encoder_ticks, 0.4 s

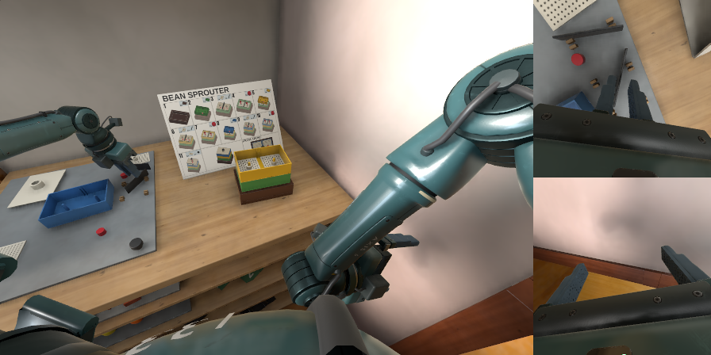R joints 109 -13 -139 118 -92 106 -101, 352 -170 93, 48 -82 -33, 38 -15 91, 110. L joints 87 78 -98 74 94 -65 -4, 479 565 63, 24 -1 -97, 0 -100 1, 20. Torso joints 352. Base. Camera 110 22 487, 72 19 -67, 26 -97 0
3284,1903,464,3392,999,3249,901,110,3036,2931,933,2891,3115,1305,2004,20,352,0,0,2048

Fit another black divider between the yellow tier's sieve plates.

3284,1903,464,3392,999,3250,901,110,2996,2919,926,2874,3124,1350,2001,20,352,0,0,2048
